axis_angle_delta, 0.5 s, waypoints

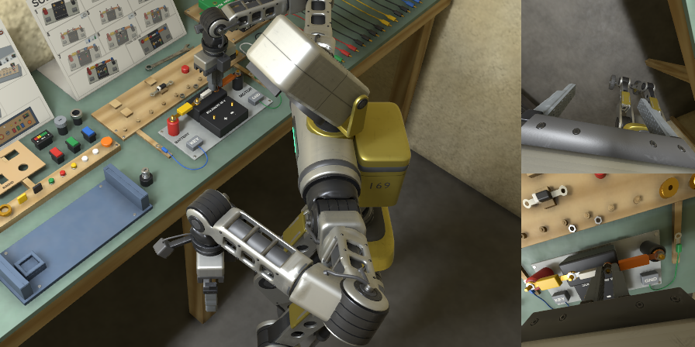R 281 -418 939, 0 0 -100, -74 -68 0, 15. L 293 312 1115, 0 0 -100, 0 -100 0, 110. Base. Camera 277 1031 2279, -6 -64 -76, -100 5 4

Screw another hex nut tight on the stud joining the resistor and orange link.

right position: 0.0 0.0 0.7; rotation: 0.00 0.01 1.00 7.1; gripper: 1.5
left position: 0.0 0.0 0.0
